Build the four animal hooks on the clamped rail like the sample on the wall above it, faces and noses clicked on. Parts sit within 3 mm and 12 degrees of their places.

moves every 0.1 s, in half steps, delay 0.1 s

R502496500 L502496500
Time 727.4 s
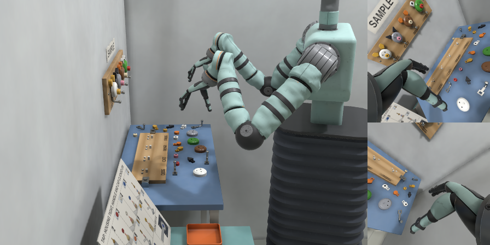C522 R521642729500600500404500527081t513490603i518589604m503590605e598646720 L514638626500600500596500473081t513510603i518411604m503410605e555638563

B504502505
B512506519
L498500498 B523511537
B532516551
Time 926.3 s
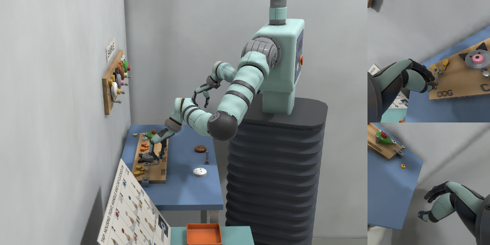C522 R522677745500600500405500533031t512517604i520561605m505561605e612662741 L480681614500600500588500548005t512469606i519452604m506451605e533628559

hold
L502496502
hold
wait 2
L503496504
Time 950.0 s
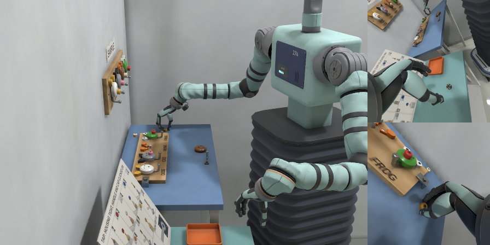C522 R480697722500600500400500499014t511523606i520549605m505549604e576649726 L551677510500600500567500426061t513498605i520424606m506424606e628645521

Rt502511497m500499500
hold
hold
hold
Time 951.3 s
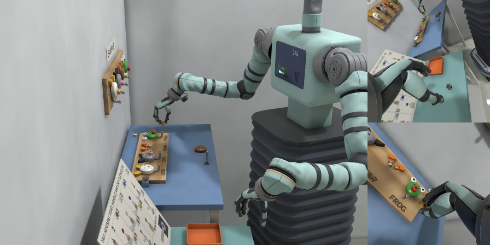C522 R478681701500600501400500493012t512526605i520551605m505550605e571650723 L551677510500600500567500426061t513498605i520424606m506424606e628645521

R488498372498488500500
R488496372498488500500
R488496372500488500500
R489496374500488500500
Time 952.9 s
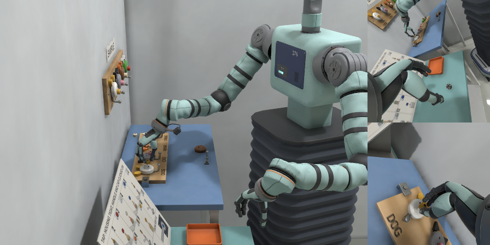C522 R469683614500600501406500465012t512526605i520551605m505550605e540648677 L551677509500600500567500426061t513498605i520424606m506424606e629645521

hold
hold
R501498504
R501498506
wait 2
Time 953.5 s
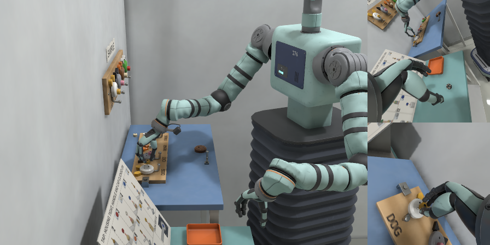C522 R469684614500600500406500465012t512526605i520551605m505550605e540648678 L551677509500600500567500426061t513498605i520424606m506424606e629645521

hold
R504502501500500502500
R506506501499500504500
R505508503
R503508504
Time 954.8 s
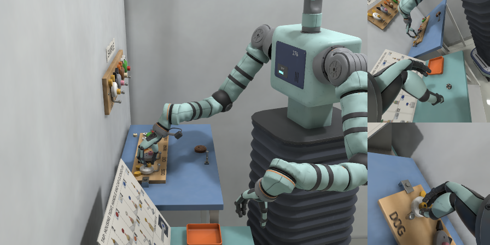C522 R470687614498600500406498465013t512524605i520550605m505549604e542649678 L551677509500600500567500426061t513498605i520424606m506424606e629645521

Rt501506499i499498500
R503500504t502518494i498492497m500494497
R502502502t503528488i497486494m499488494
R502502502t504531485i497483493m499487493
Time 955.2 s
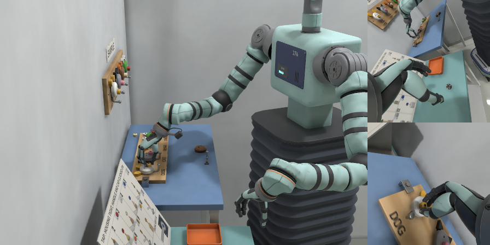C522 R470687615498600500406498465011t513526604i520551605m505549604e542649678 L551677509500600500567500426061t513498605i520424606m506424606e629645521

R503504504m500486493
R501508504t504529486
R502514502i497482492
R504518499t502529486
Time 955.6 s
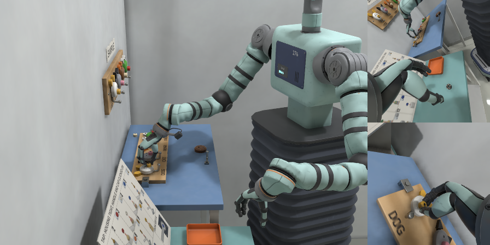C522 R469688615497600500406498465011t513527604i520551605m508549604e542649679 L551677510500600500567500426061t513498605i520424606m506424606e628645521

R504520499
R506520501
R507520503t504532485i500484493m497488494
R507520503
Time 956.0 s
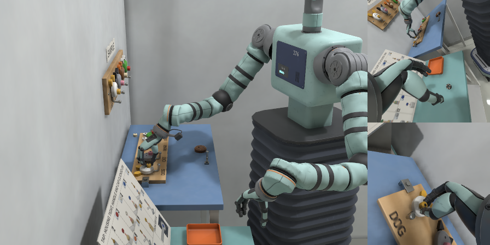C522 R469688615497600500406497465011t512526604i517550605m507548604e542649678 L551677509500600500567500426061t513498605i520424606m506424606e628645521

R505518503
R504508501
R504500501i496486494m498487494
R504498501
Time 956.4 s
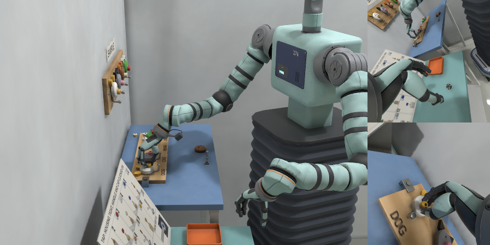C522 R470689615497600500406498465010t510527604i522549605m506549604e542649678 L551677509500600500567500426061t513498605i520424606m506424606e628645521

hold
hold
hold
R503492504t507529486i495485494m499485492
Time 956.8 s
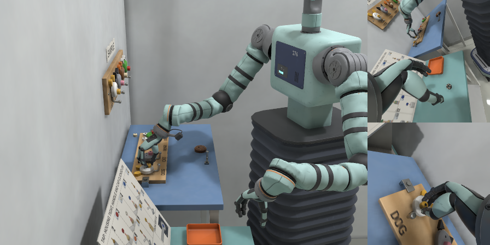C522 R470688615498600500406498465009t509528604i522549605m506549605e542649678 L551677509500600500567500426061t513498605i520424606m506424606e629645521

R502486502
Rt507528487
R504488499t506527487m496486492
Rt506526489i497485494m496486493
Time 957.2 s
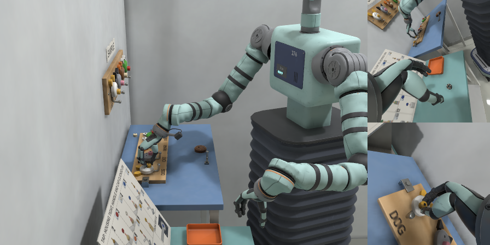C522 R470688615498600500406498465010t511528604i521551605m509550605e542649679 L551677509500600500567500426061t513498605i520424606m506424606e629645521

Rt505525489
Rt505524490i497486494m496487493
hold
Rt504518493i497490496m498490495
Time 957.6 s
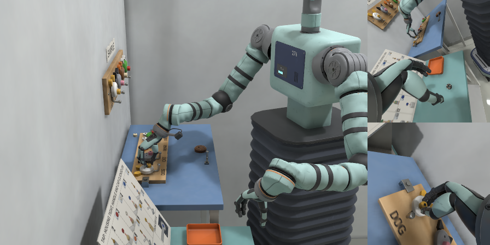C522 R470688615498600500406498465010t510528604i521551605m505548604e542649679 L551677509500600500567500426061t513498605i520424606m506424606e629645521

R502490502500498500500t502506498i499496499m500498499
R502492502t500499500i501500500m502502501
Rt500499500i500501500m502503501
Rt500499500i500502500m501503500
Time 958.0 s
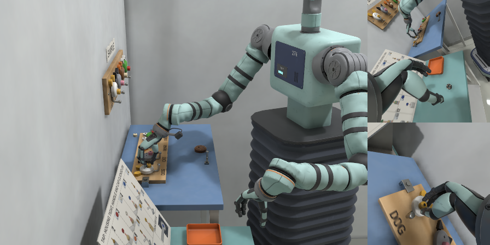C522 R470687615498600500407498464013t510526604i522552606m506550605e542649679 L551677509500600500567500426061t513498605i520424606m506424606e629645521

R502496502500502500500t500498500i500502500m501503500
R505496503t501495500i500505500m500506500
R512482510500498500500t502494500i499505499m499507500
R526468519500492500500m499505500
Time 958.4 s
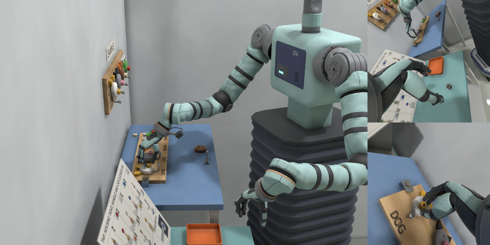C522 R471686615498600500407498464021t511523604i521556606m507555605e542649678 L551677509500600500567500426061t513498605i520424606m506424606e629645521

R561470541500482500500t501498500i499502500m499502500e532520557
R596480562500474498500e554526587
R613488573500470498500e567524601
R617496576500468498500
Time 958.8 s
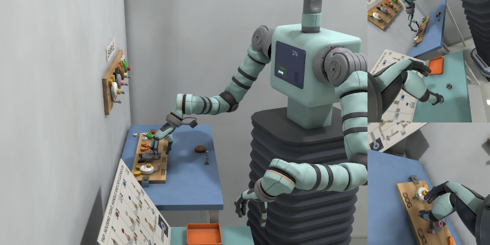C522 R486681625498600500413498451027t512520604i520559605m506559605e550653690 L551677509500600500567500426061t513498605i520424606m506424606e629645521

R617500576501466496500
R617502574501466496500
R615506575501468496500
R608508570501470496500
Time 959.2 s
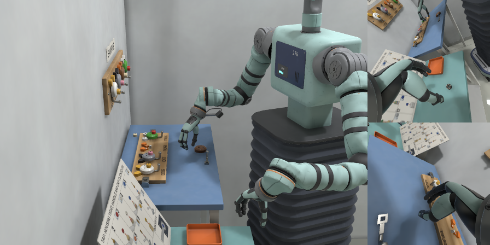C522 R511681641498600499427498431027t512520604i520559606m506559605e566654714 L551677509500600500567500426061t513498605i520424606m506424606e628645521

R582516551502478498500
R549520531502488498500
R521514514502494498500
R507504503
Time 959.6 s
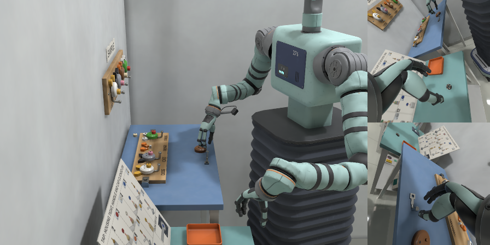C522 R526685651499600500438500422027t512520604i520559606m506559605e579647730 L551677510500600500567500426061t513498605i520424606m506424606e628645521

R502500500500500498500
hold
R500500502t501502501i500496500m500497500
R500514502t501508501i500494500m500495500
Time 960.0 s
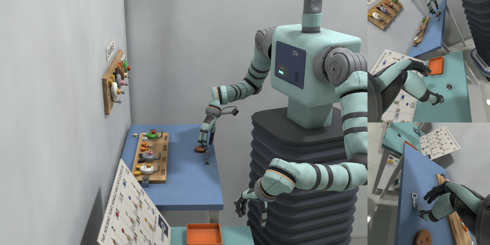C522 R526685650500600500438500422027t512520604i520559606m506559605e580647730 L551677509500600500567500426061t513498605i520424606m506424606e628645521

R502530500t501510500i500494500m500495500
R502530500t500506500i500494500m500495500
R502522502t500504500i500495500m500495500
R500512502t500503499i500498499m500498499
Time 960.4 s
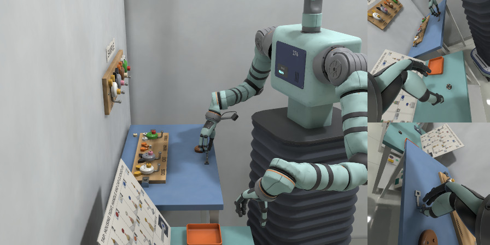C522 R526691650500600500438500422012t513528605i520551606m506552605e581648729 L551677510500600500567500426061t513498605i520424606m506424606e628645521

R500504502t501509497i499496498m499496498
Rt500501500i500499500m500498500
Rt500502500i500499500m500498500
Rt500507498i499496499m500496499
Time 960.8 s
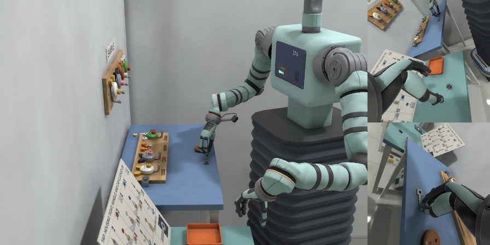C522 R526692650500600500438500422007t513530604i520549605m505550605e581648729 L551677509500600500567500426061t513498605i520424606m506424606e628645521

Rt501513495i499494498m499494497
Rt499503500i499496499m500496498
Rt499503500i499497499m500496498
Rt498503500i499498499
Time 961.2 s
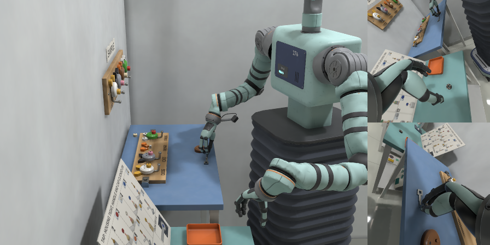C522 R526692650500600500438500422005t513530605i519547605m505549605e581648729 L551677509500600500567500426061t513498605i520424606m506424606e628645521

Rt498504500
Rt498505500
Rt499508499i500499500
hold
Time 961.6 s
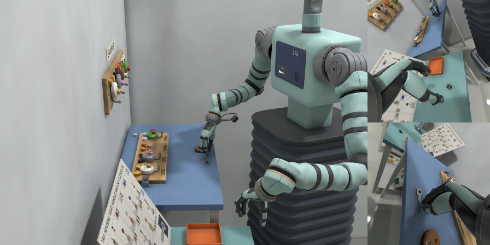C522 R526692650500600500438500422005t511530606i519546604m505549605e581648729 L551677509500600500567500426061t513498605i520424606m506424606e628645521

hold
hold
hold
R500480500
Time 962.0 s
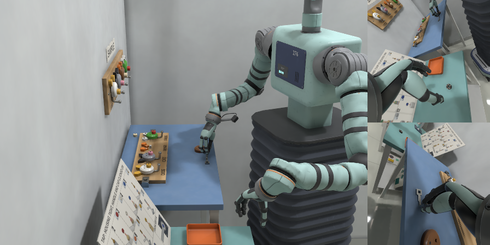C522 R526692650500600500438500422005t511531606i519547605m505550605e581648729 L551677509500600500567500426061t513498605i520424606m506424606e628645521

R496460503500504500500
R474446511500526500500
R449442519500550500500
R429460524500568500500
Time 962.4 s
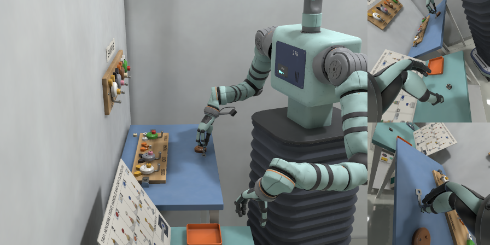C522 R520682652500600500424500435005t511531606i519547605m505550605e580650726 L551677510500600500567500426061t513498605i520424606m506424606e628645521

R418480529500578500500
R415492532500582502500
R413496532500584502500
R414498530502584502500
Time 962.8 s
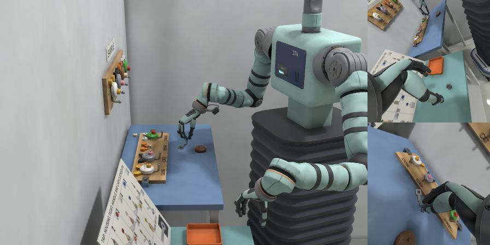C522 R501680659501600499401501490005t511531606i519547605m505550605e577659709 L551677509500600500567500426061t513498605i520424606m506424606e628645521

R416498529502582502500
R420498528502580502500e439502421
R426500527502574502500e425486452
R443502522502556502500e436482474
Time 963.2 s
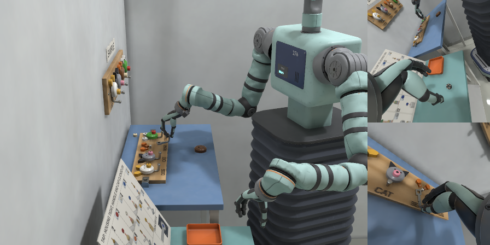C522 R486680664501600499409501541005t511531606i519547605m505550605e569661693 L551677509500600500567500426061t513498605i520424606m506424606e628645521

R464504515502536502500e457486490
R484502509500518502500e479494498
hold
R502498502500500502500
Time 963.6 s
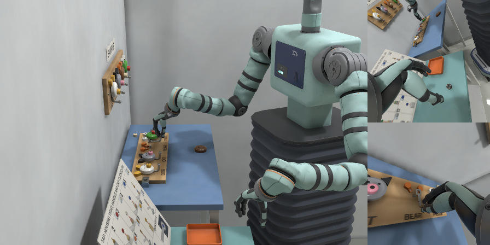C522 R478681667501600500421501561005t511531606i519547605m505550605e559658689 L551677509500600500567500426061t513498605i520424606m506424606e629645521

hold
R500498502500502500500
R496498503496506493500
R494500501495510485500e478492480
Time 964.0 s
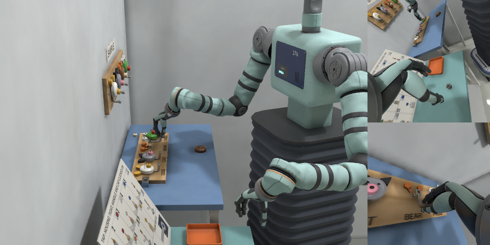C522 R478681667501600500422501562005t511531606i519547605m505550605e559658689 L551677509500600500567500426061t513498605i520424606m506424606e628645521

R494500499493512483500e470488484
R494500501493512485500e473488487
R498500502496506491500
R500500502
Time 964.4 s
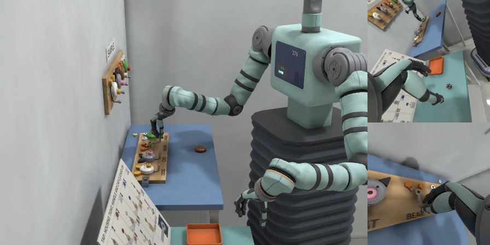C522 R477682666512599494428513568005t511531606i519547605m505550605e554656686 L551677509500600500567500426061t513498605i520424606m506424606e628645521

R502504502
R502508502500500500500
R500508502
R500506502
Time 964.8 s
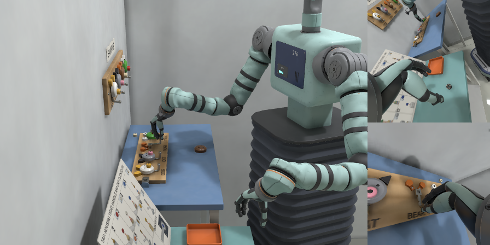C522 R477684666513599494428514568005t511531606i519547605m505550605e553656686 L551677509500600500567500426061t513498605i520424606m506424606e629645521

hold
hold
hold
hold
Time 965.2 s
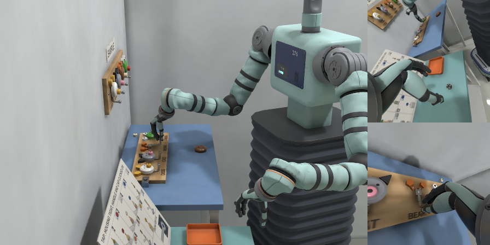C522 R477685666513599494428514568005t511531606i519547605m505550605e553656686 L551677509500600500567500426061t513498605i520424606m506424606e628645521

hold
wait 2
R506510501503500514500t499499500i500499500m500498499
R510522500507498523500t500501500i500499500m500499500
R510516500506498517500t500499500i500501500m500501500e517504531
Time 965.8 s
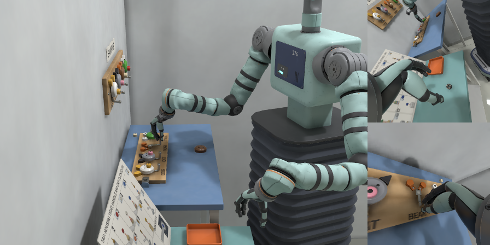C522 R477686666509599495428510568005t511531606i520547605m505550605e555656688 L551677509500600500567500426061t513498605i520424606m506424606e628645521

Ri500503500m500502500
R502500502t500498500i500503500m500503500
Rt500497500i500504500m500503500
Rt501490499i500509500m500508500
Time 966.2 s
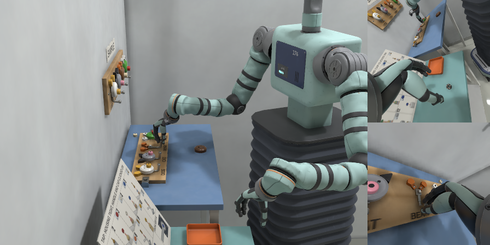C522 R478688666501600498427503568009t511529606i520549605m506552605e557657692 L551677509500600500567500426061t513498605i520424606m506424606e628645521

Rt501492498i500507500m500508500
Rt501495498i500504500m500504500
Rt501499499m500499500
R502496502t501498500i500502500m500501500
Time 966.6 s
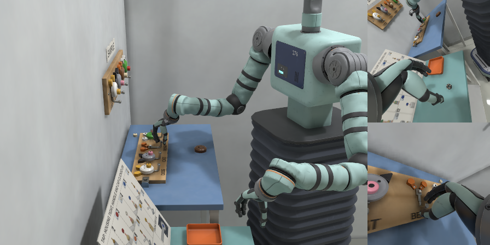C522 R478688666502600498427503568024t512522605i520557605m506560605e557657692 L551677509500600500567500426061t513498605i520424606m506424606e628645521

R502488502t501492500i500508500m500507500
R509478502500502500500t501487500i500513500m500513500
R527470503500506500500t500483500i500517500m500516500
R550468504500512500500t500482500i500518500m500517500e532514485
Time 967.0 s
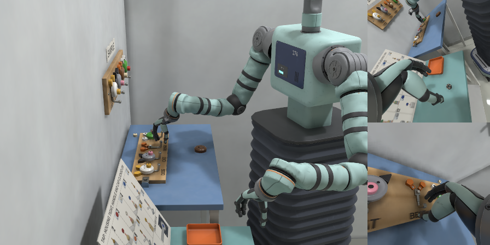C522 R479686666502600498427503568038t513515605i520564605m506566605e558657691 L551677509500600500567500426061t513498605i520424606m506424606e628645521

R571474508502518502500m500511500e546518487
R586482509502522502500e565520477
R591492508502526500500e577518466
R593498508504526499500t500499500e581514465
